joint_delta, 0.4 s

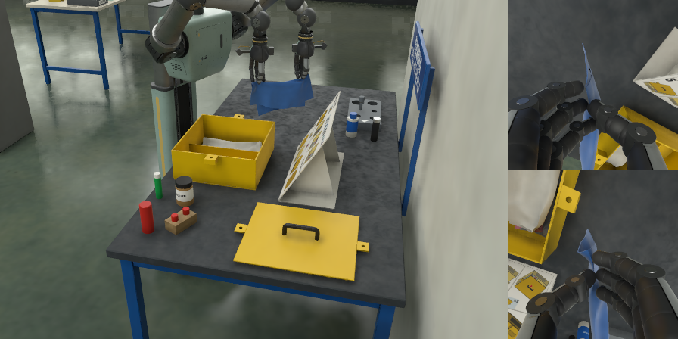R joints 136 18 -107 115 -69 39 49, 414 -37 260, -1 -1 -100, -75 66 0, 0, tips 0 -6 145, 23 8 145, 0 11 148, -23 9 145. L joints 135 18 -122 95 -70 40 -59, 539 108 265, 1 0 -100, 75 -66 1, 0, tips 0 3 145, 23 -19 146, 0 -14 149, -23 1 145. Torso joints 666. Base. Camera 1511 -1591 912, -51 71 -49, 81 59 1

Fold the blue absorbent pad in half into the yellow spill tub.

R500499500500500500500500t500508496i500500500m500490497r500500500 L500500500500500499500500t500493496i500500500m500510496r500501500 B493474369
